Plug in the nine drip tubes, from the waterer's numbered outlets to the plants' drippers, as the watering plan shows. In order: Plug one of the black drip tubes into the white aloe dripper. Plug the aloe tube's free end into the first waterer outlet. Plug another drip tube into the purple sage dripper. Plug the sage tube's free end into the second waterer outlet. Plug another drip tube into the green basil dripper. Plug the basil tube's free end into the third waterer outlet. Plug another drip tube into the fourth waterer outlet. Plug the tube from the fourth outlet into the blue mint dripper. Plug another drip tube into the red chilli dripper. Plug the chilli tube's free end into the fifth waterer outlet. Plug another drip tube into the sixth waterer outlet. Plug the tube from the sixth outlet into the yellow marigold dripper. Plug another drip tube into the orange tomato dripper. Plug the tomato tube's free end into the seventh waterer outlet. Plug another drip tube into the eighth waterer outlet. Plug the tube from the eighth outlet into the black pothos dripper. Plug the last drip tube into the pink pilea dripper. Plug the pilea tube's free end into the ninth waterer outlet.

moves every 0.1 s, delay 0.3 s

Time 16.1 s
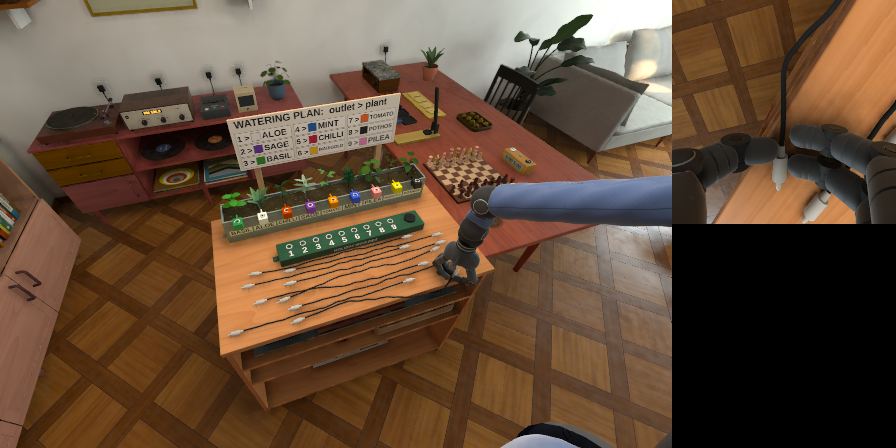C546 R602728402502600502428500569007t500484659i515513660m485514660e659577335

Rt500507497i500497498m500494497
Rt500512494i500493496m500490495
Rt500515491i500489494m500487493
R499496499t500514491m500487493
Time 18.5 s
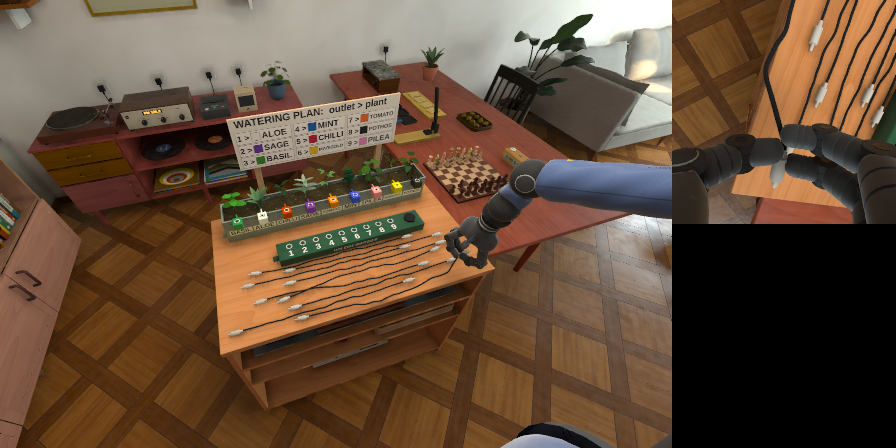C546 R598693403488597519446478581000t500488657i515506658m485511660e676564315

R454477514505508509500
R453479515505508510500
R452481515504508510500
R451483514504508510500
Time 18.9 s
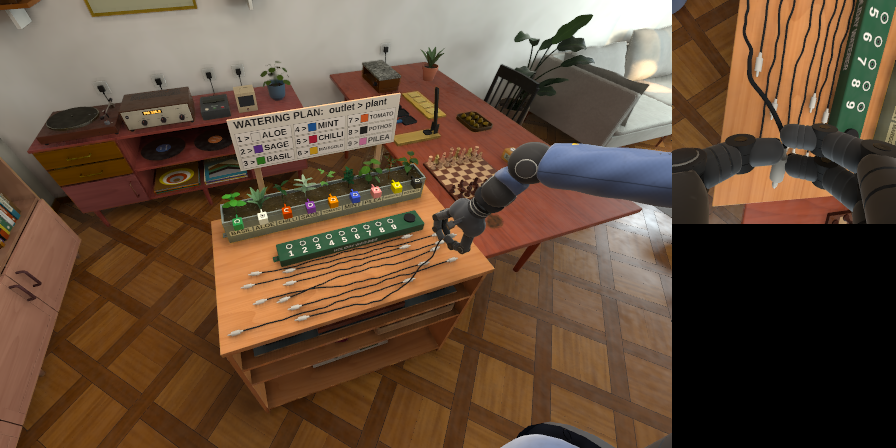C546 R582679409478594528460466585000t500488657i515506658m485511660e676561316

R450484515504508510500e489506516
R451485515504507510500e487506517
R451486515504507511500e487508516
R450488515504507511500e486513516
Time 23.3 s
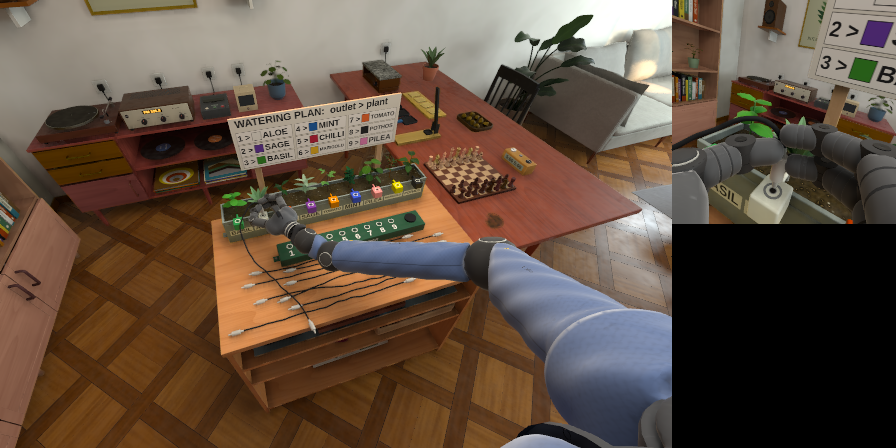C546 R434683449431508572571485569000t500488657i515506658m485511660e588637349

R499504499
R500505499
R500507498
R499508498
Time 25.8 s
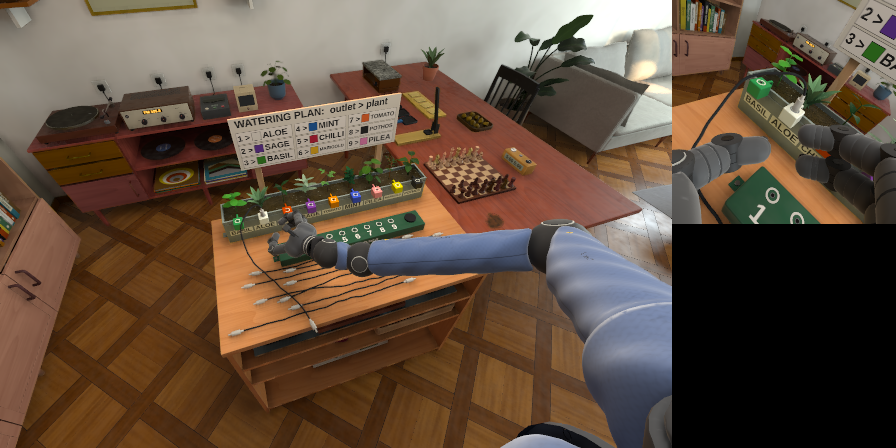C546 R455684418438540567556463574023t500477659i515521660m485522660e616622348

R517499452494493481500e507476509
R518500453494492481500e501478511
R518500453494492482500e495478514
R518501453493491482500e487480517
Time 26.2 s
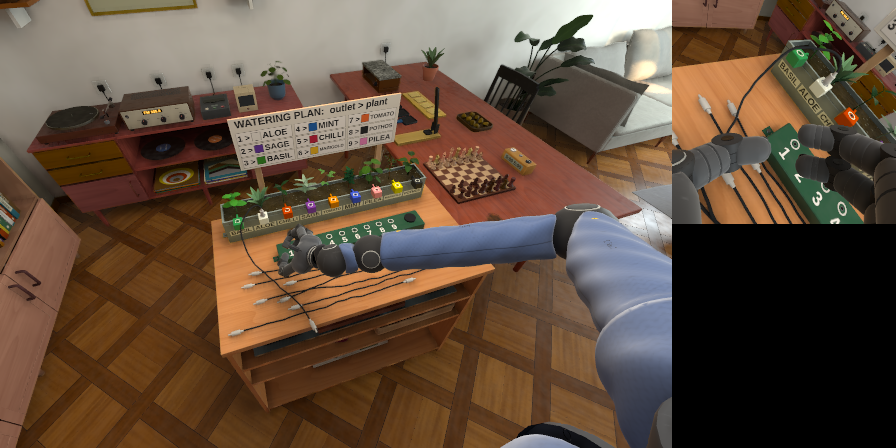C546 R463685398446560559538455581023t500477659i515521660m485522660e623612350

R516500455493491482500e478480521
R513499466493491482500e469477526
R509499477494488481500
R504500489502477480500
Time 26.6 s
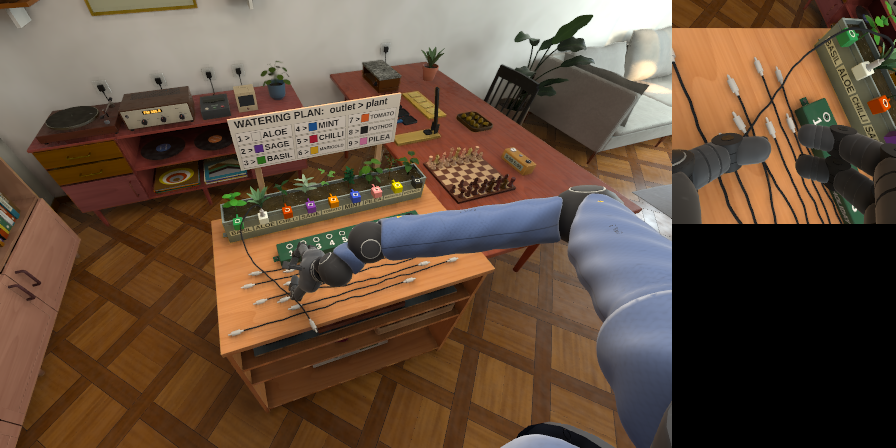C546 R472686378456576548516455588023t500477659i515521660m485522660e622605354

R501499496510465479500e485478516
R500499498515458479500e490478512
R499498500516456480500
R499499499516456481500e496481507
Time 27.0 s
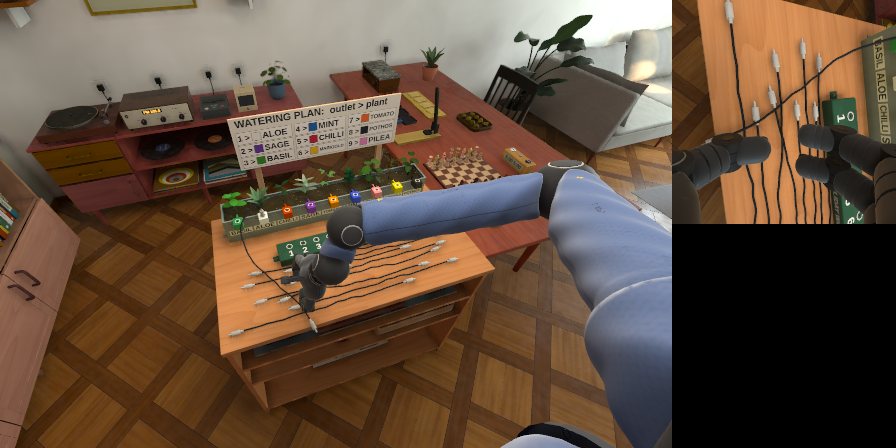C546 R476687369466586538481454587023t500477659i515521660m485522660e612596363

R499499499515457481500
R499498499516456481500
R499498499516456481500e496481506
R499499499516457481500
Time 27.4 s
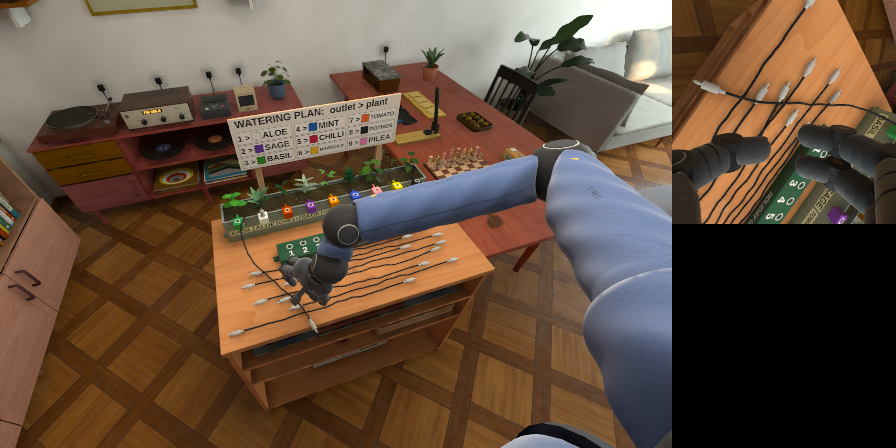C546 R476687369467587537423452542023t500477659i515521660m485522660e608588368

R499498499516456481500e494479507
R500499499516456481500
R500498499516456481500e496480506
R499499498516456481500
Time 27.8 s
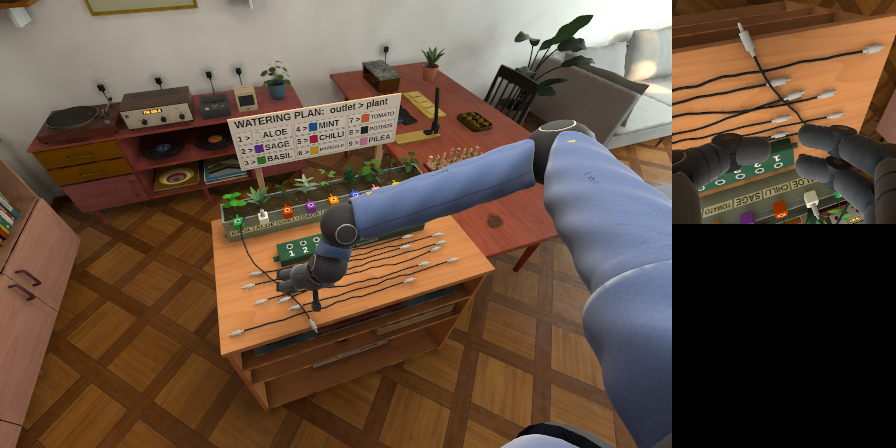C546 R475687369467587537406475476023t500477659i515521660m485522660e604580371

R499499499516456481500e493479506
R499499499516456481500
R499498499516456481500e492478506
R499499498516456481500
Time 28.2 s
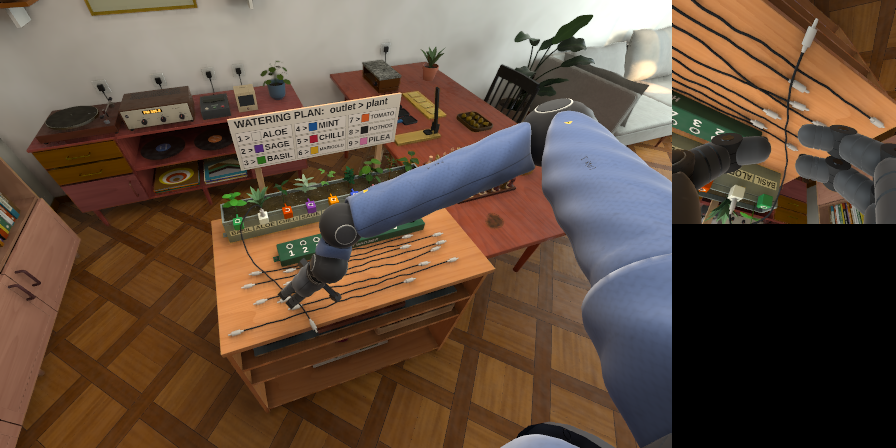C546 R476687369468587537440511421023t500477659i515521660m485522660e600572374

R500498499516456482500e492478503
R500499499516456482500
R499498499516456481500e489478505
R499498499516456481500
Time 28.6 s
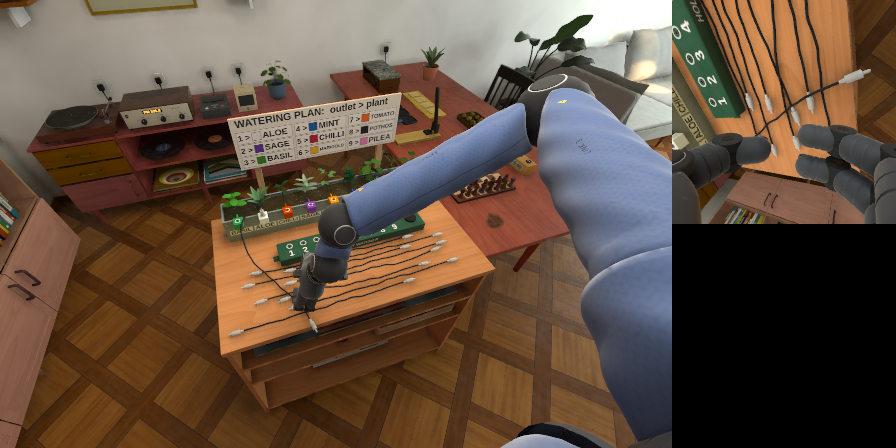C546 R476687369468587537505541409023t500477659i515521660m485522660e595562376

R499499499516457481500e486479504
R500500499516457481500
R499498499516456481500e484477503
R499498498515457482500
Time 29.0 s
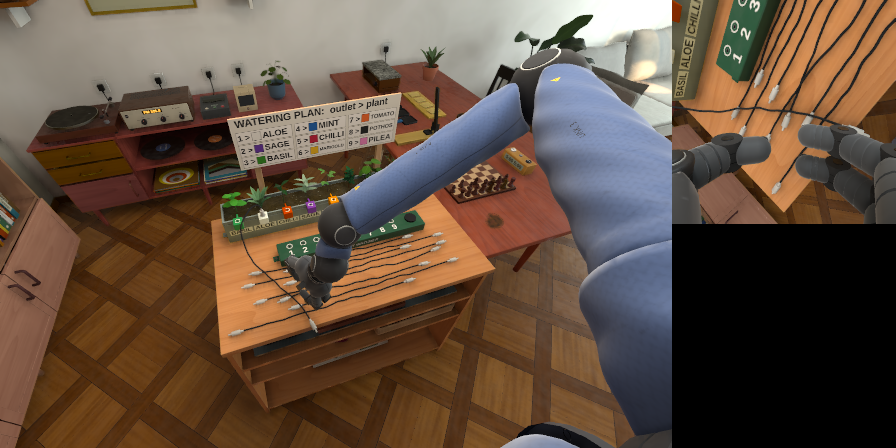C546 R476687369467587537568549445023t500477659i515521660m485522660e589553378

R500498499511471488500e491484501
R500500498504488495500
hold
hold
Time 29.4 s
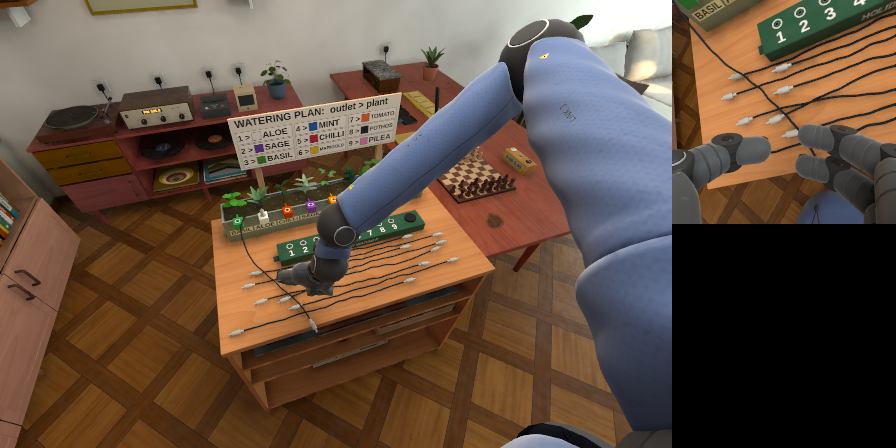C546 R476687369467587537594533507023t500477659i515521660m485522660e582543380

hold
R499498499
R500499497500498498500e505506500
R502503491499492493500e507514500
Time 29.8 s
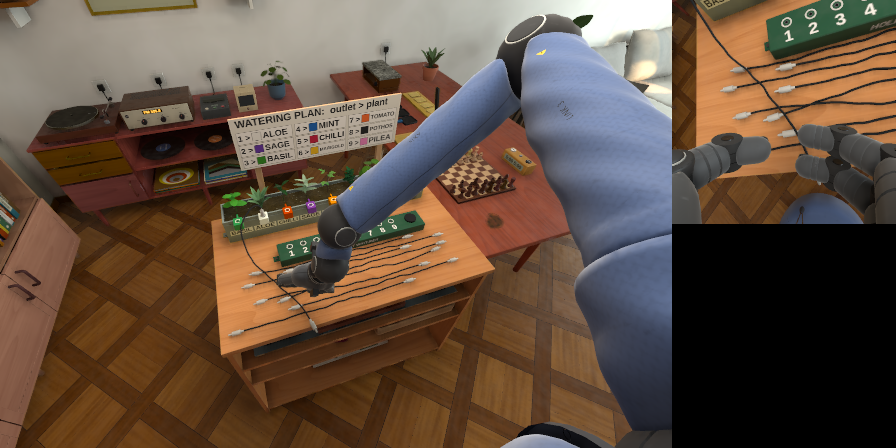C546 R476687369467587537594531512023t500477659i515521660m485522660e580542380

R505509484498488489500e507525501
R508517477497486487500e507536501
R508527475496485487500e502541500
R505535482496485488500
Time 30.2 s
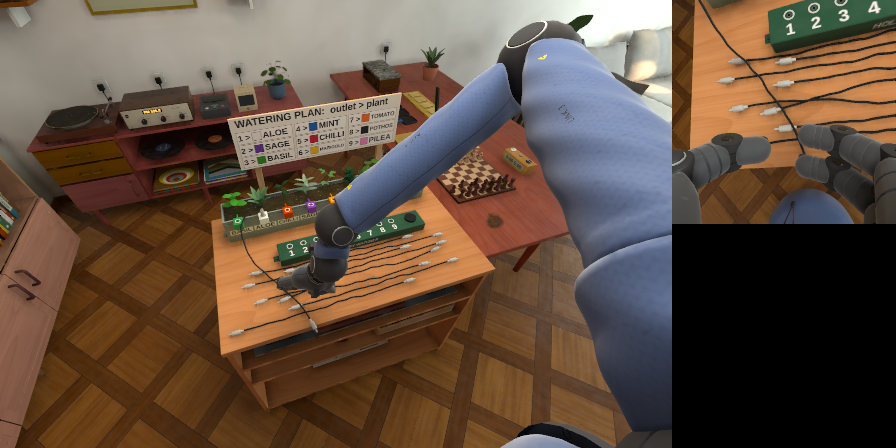C546 R477688367470589534595524519023t500477659i515521660m485522660e581544380

R501539491496485489500
R499538496495485489500e482526500
R499534499494485489500e488531498
R499527500494485490500e486522499
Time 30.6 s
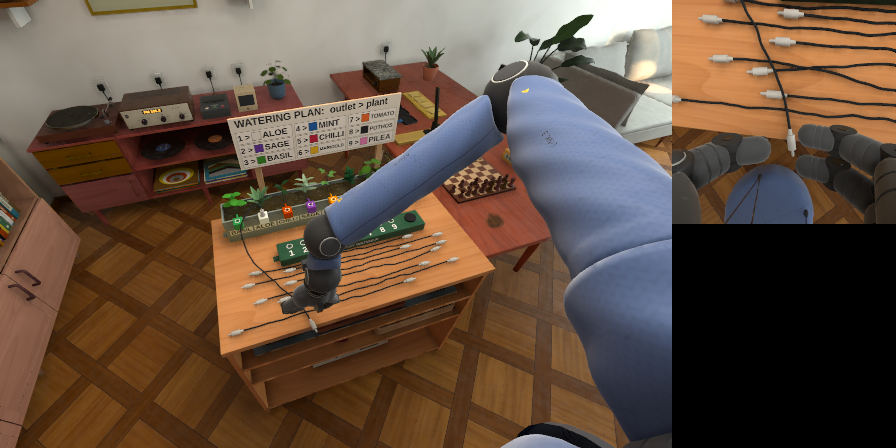C546 R480701358480595523592509539023t500477659i515521660m485522660e580558380

R500520500495487492500
R498512499496490494500
R499507499498494496500
hold
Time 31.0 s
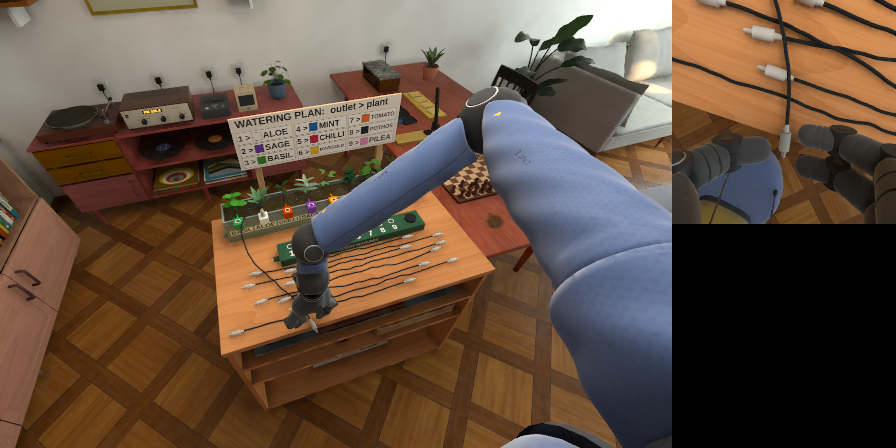C547 R480715358491599512581500558023t500477659i515521660m485522660e573569380

hold
hold
R499502501500500500500
R498506503
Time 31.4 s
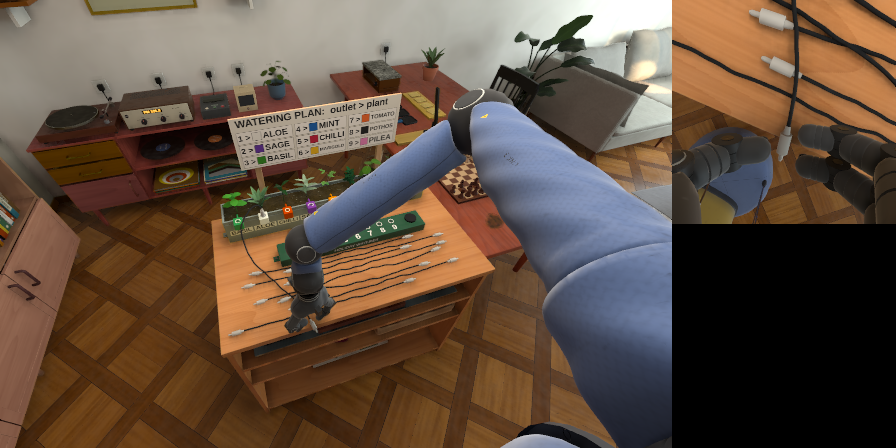C546 R480718358495599509577498564023t500477659i515521660m485522660e568570380

R497511503501499501500
R497513504502498501500
R498514503502499501500
R498512501t500505500i500496500m500496500
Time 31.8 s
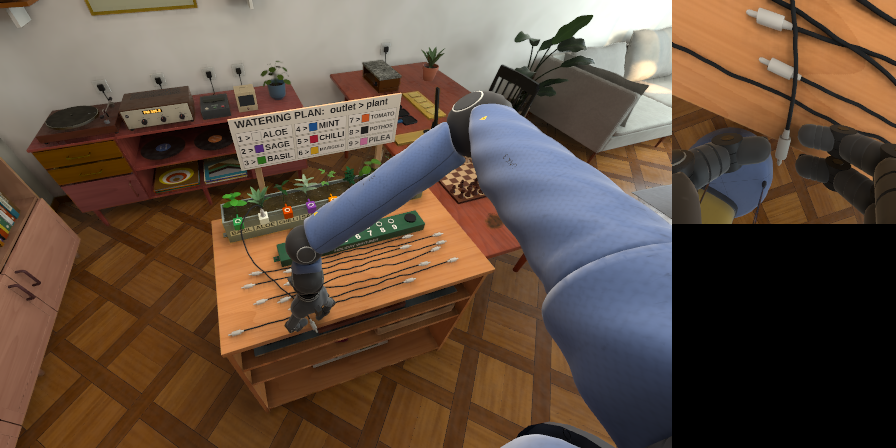C546 R480720359495599509577499564023t500477659i515521660m485522660e568571380

R498509499501500500500t500506500i500495500m500495500
R498504500i500495500m500495500
Rt500504500i500495500m500495500
Ri500495500m500495500
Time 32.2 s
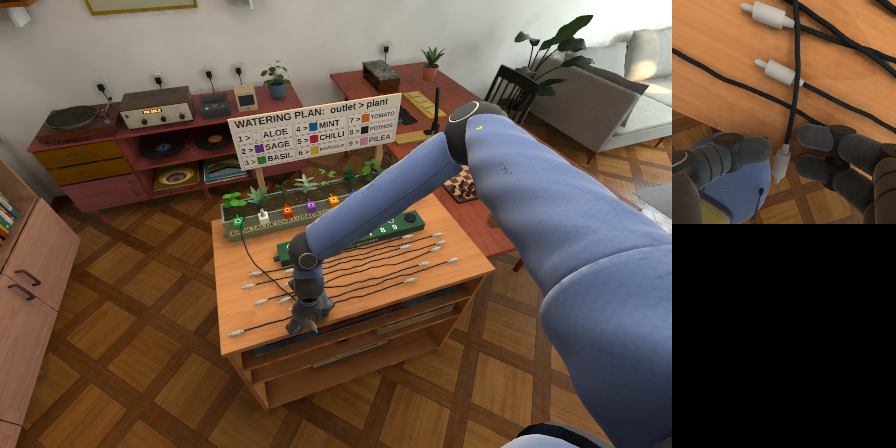C546 R479727360493599510576498565019t500479659i515520660m485520660e567575379

Rt500503500i500495500m500495500
Rt500503500i500495500m500495500
Rt500499500i500495500m500499500
Ri500494500m500501500
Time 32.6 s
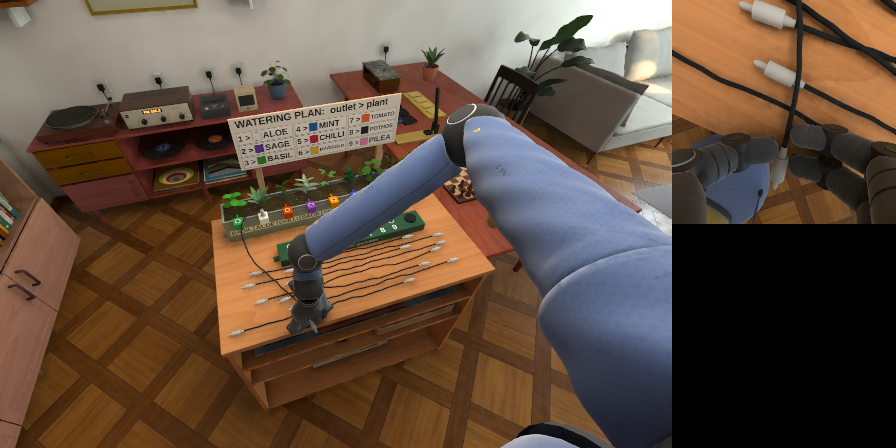C546 R479727360494599511576498565008t500484659i515514660m485514660e567576379

R499500499i500494499
Ri500494499
Rt500503498i500497498m500498499
Rt500509495i500494496m500493497
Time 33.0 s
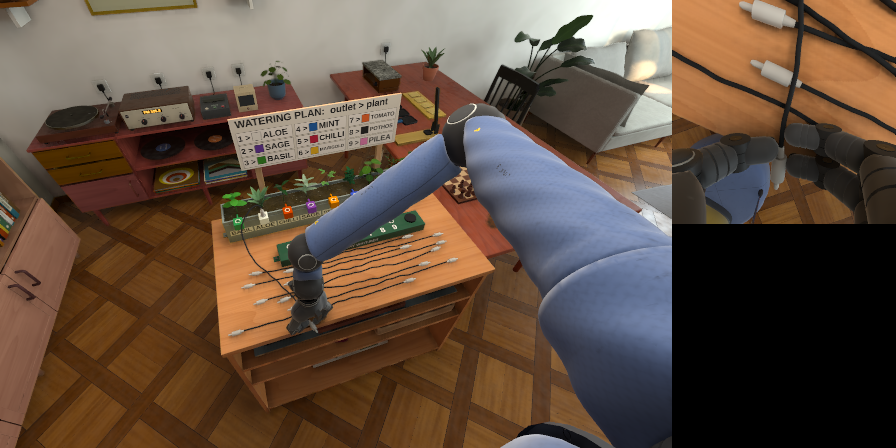C546 R479727360493599511576498565006t500483659i515509661m485513660e567576379

R500496499t500515492i500490493m500489494
R500492499t500516491i500489492m500488493
R499488499i500489493m500488494
R499486499
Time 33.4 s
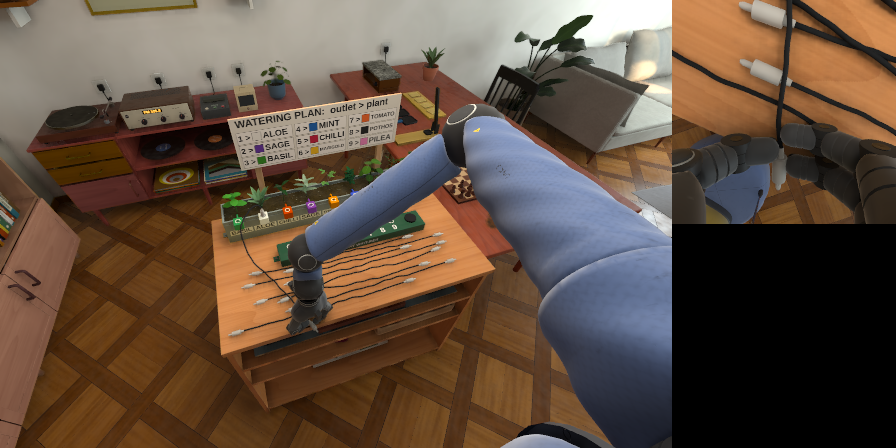C546 R479727360494599511576498565002t500485658i515506660m485512659e567576379

R499489499
Ri500489494m500487494
hold
hold
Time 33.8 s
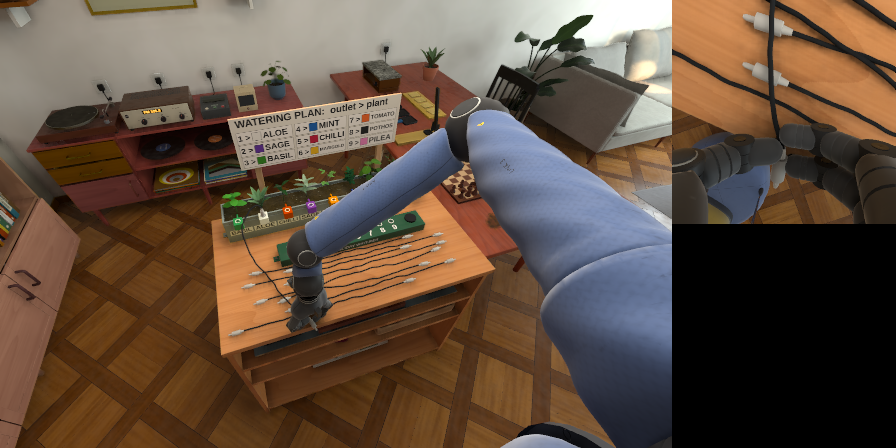C546 R479723360493599511576498565000t500487657i515505659m485512659e567574380

Rt500514492i500488493
hold
Rm500487493
R500500499
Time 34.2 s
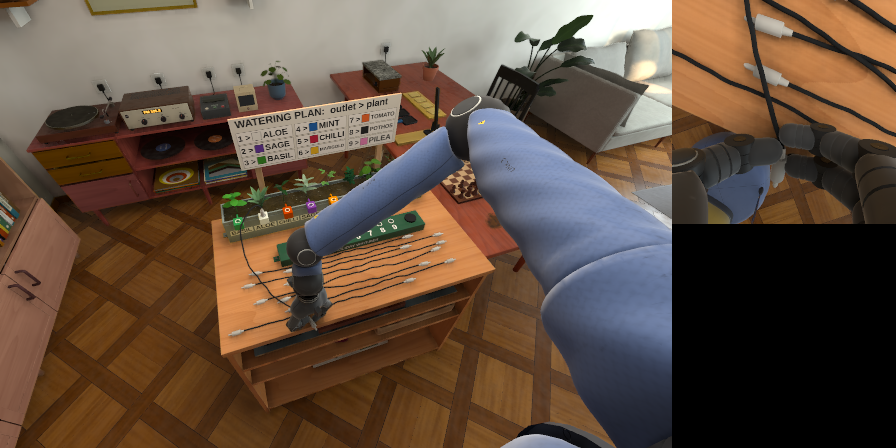C546 R479722360493599511576498565000t500487657i515505659m485511660e568573380

hold
R499499499
hold
hold
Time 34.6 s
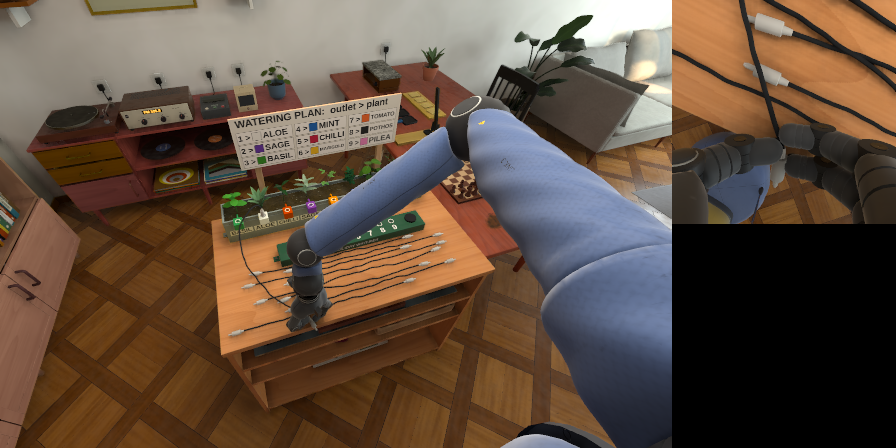C546 R479723360494599511576498565000t500487658i515505659m485511660e568573380

hold
hold
hold
R500494498502503502500
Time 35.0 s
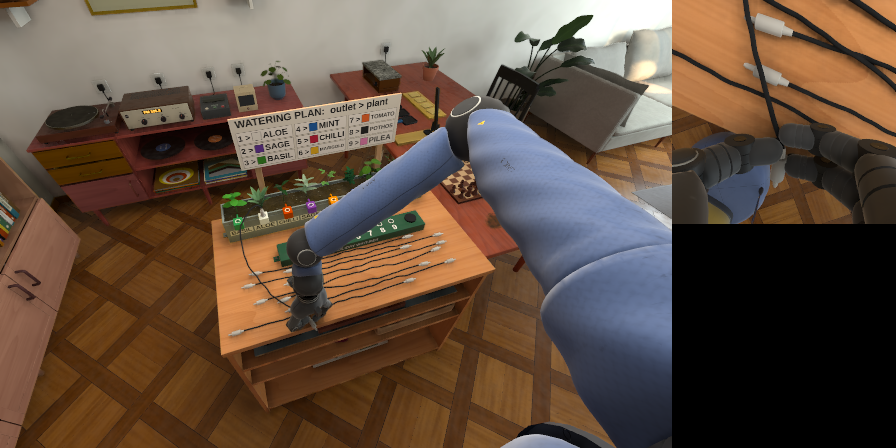C546 R479723360493599511576498565000t500487658i515505659m485511660e568573380

R500488498504506505500
R500479498506510508500
R500471499508512510500
R498464505508513511500
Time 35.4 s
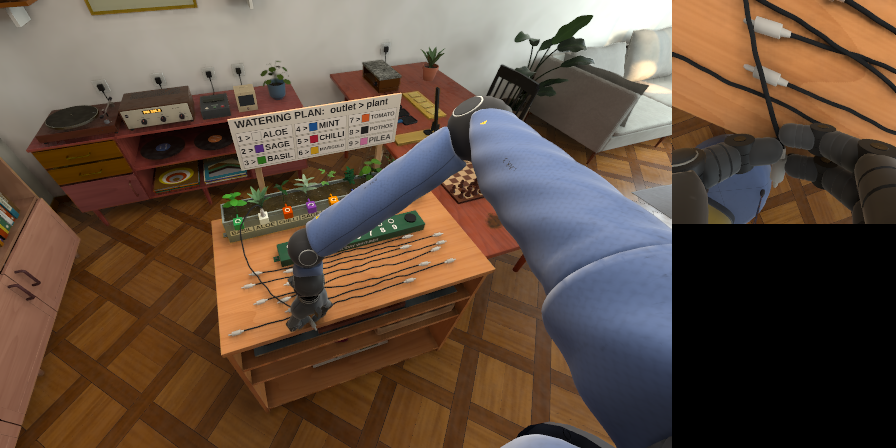C547 R479721360492599513578498563000t500487658i515505659m485511660e569573380

R496462511508514512500e528486497
R493465520508514512500e527490496
R491470526507513513500e529495493
R490474531506512513500
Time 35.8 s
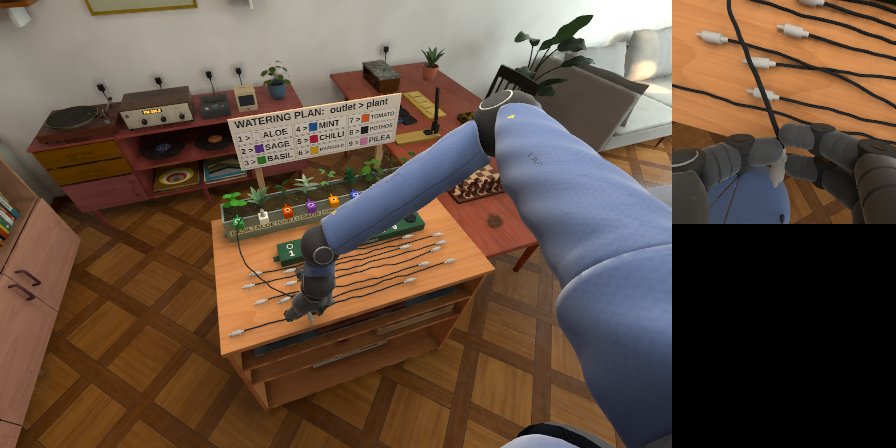C546 R478708362481595526587505548000t500487658i515505659m485511660e579570379

R490477532506512514500
R492483525506512515500
R494488516505514516500
R497494506496525519500
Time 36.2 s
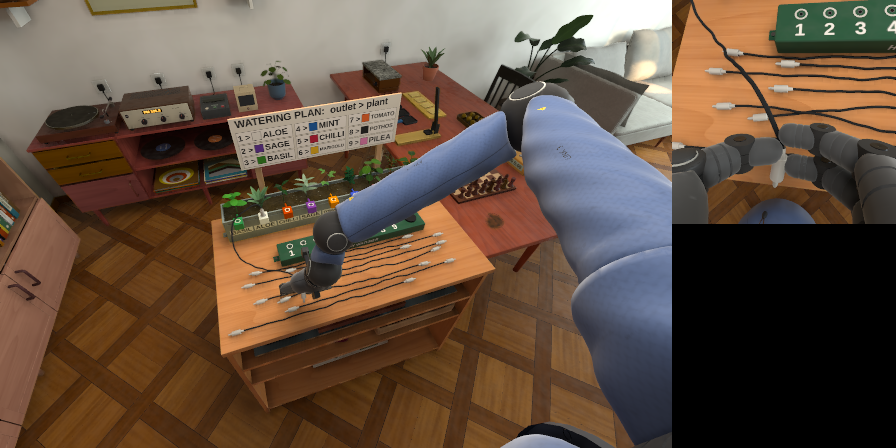C546 R475696375470587539593518532000t500487658i515505659m485511660e590566377

R498498501487536524500
R498499498482541526500e525535484
R499500498481542526500
R499499499481543526500
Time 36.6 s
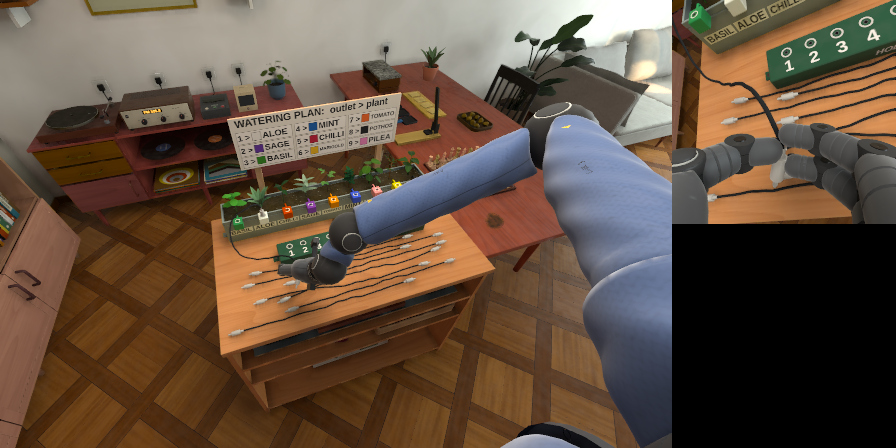C546 R473691381463579548591541502000t500487658i515505659m485511660e602573373

R498500498481542526500e518533483
R498499498481542527500
R498499498481542526500
R499498499481543526500e512530482
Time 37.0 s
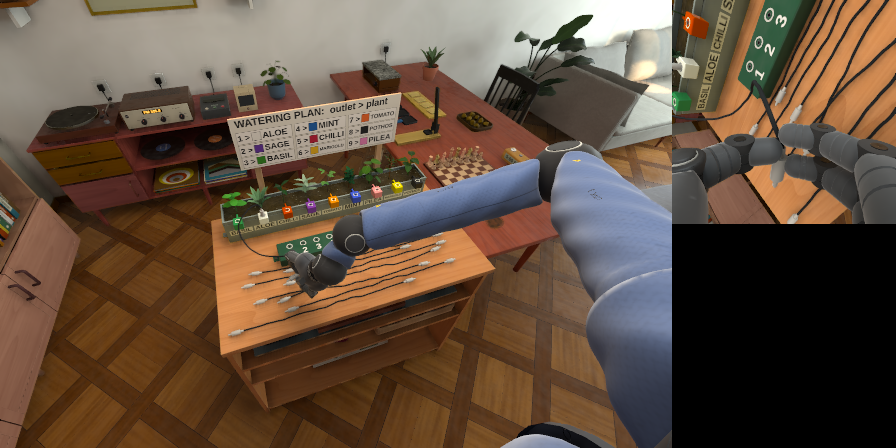C546 R473691381463579549551561439000t500487658i515505659m485511660e610588367

R499498499481543526500
R498499498480542526500
R498500498480542526500e509529481
R499499499481542526500
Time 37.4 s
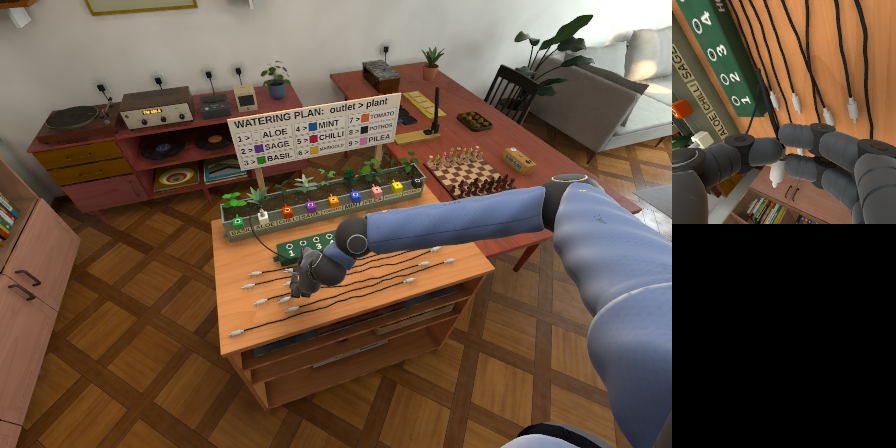C546 R473692381463579549480545413000t500487658i515504659m485511660e615602359

R499498499481542526500
R499498499481543526500t500515491e505529480
R498498498480543526500
R498499498480543526500
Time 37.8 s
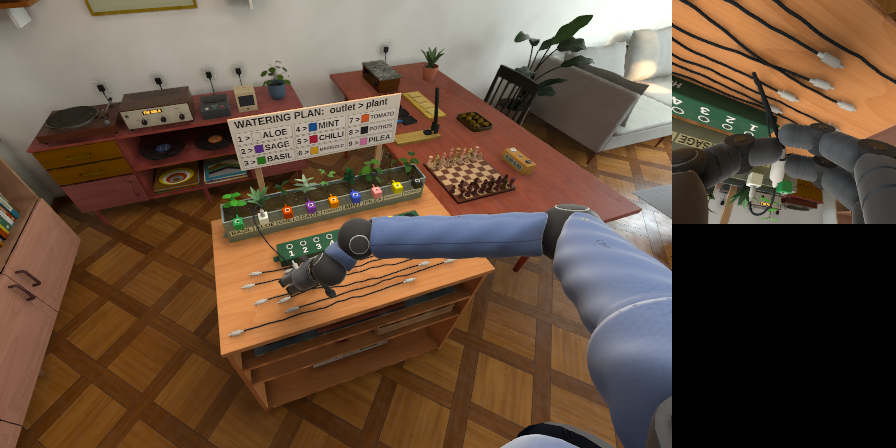C546 R473692381462579548422501438000t500487658i515504659m485511660e618615352

R498499499481542526500m500487493e502528477
R498499499481542526500
R499498499481542526500
R499498498480543526500e497528476
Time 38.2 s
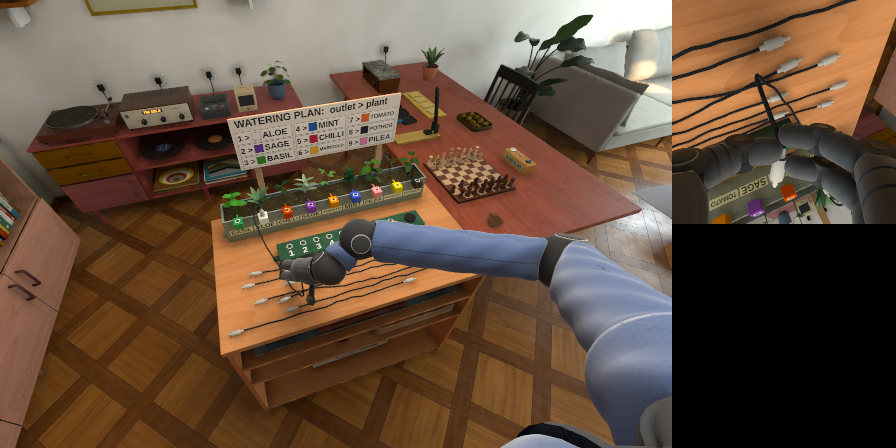C546 R473692381463579548410457501000t500487658i515504659m485511660e619627343

R499498499480543526500
R498499499481542525500
R498499498481542525500
R498498499481543526500e491529471
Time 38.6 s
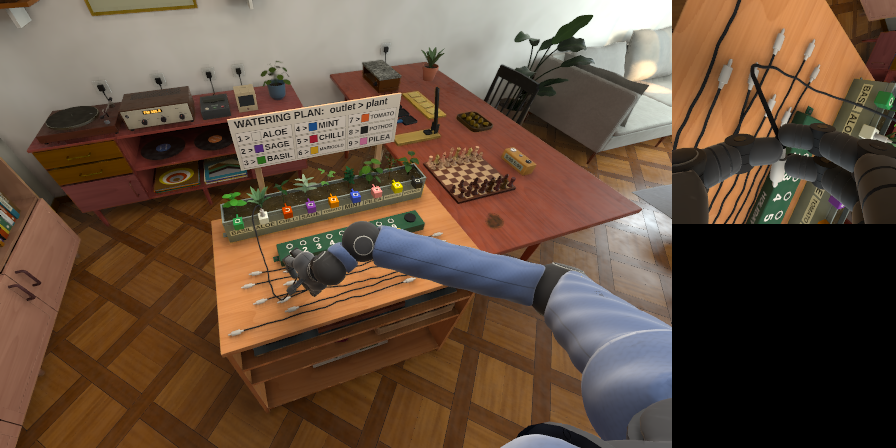C546 R473691381462579548452439563000t500487658i515504659m485511660e617640333

R499499499482540524500
R499499499489525515500
R499499499496510505500
R499498499500502501500
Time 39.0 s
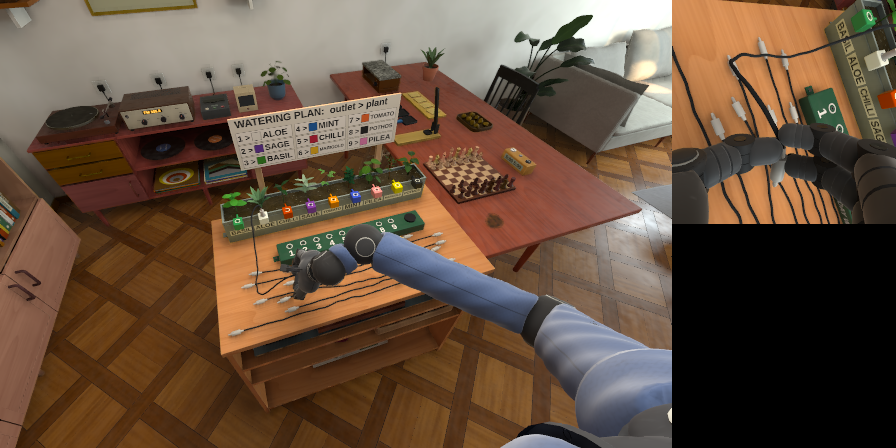C546 R473692382462579549522457587000t500487658i515504659m485511660e613653322

hold
hold
hold
hold
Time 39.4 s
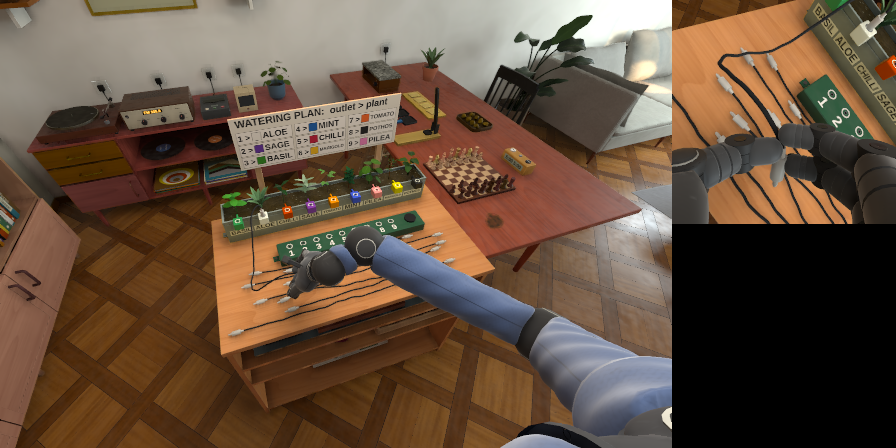C546 R473692382462579549539466585000t500487658i515504659m485511660e611658317

R497500504502502504500e511506483
R497501509505503508500e519512466
R498502511506504510500e521514460
R498502522507505512500e514517458
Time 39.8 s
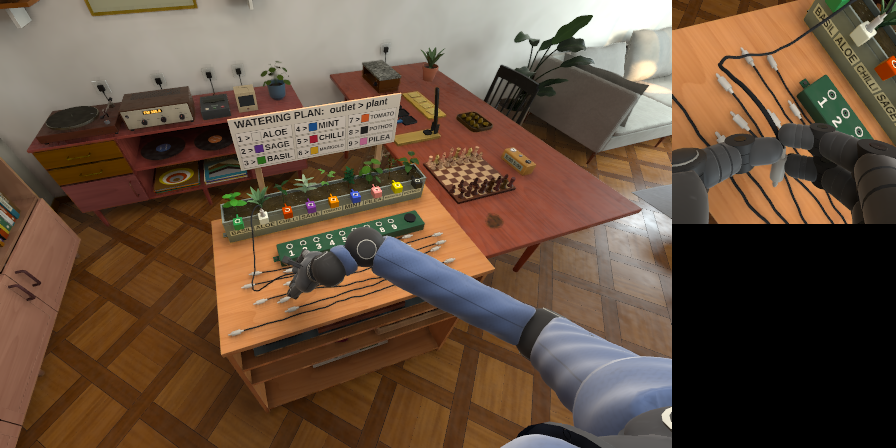C546 R472692382462578549539465585000t500487658i515504659m485511660e611658317

R496505535508506514500e504520458
R495508544509506516500e499516469
R494509548510506517500e497510482
R493509551511506518500e491509490
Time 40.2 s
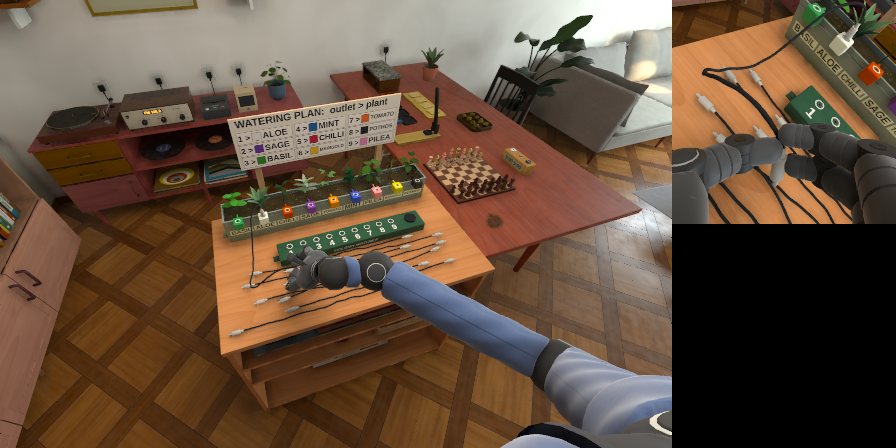C546 R471693390455569557550466580000t500487658i515504659m485511660e616664303

R490510549510506519500e483511493
R485509545509505519500e474513495
R480508540509504519500e467515496
R479508532509504519500e465515495
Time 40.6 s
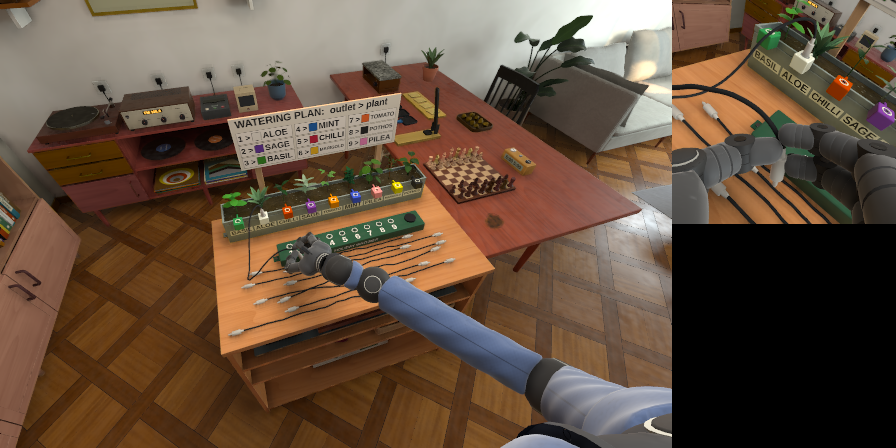C546 R468697411445549568563471572000t500487658i515504659m485511660e613670294

R481510524509504519500e466515493
R486509516508503516500
R491507509505502512500
R496504504503501507500
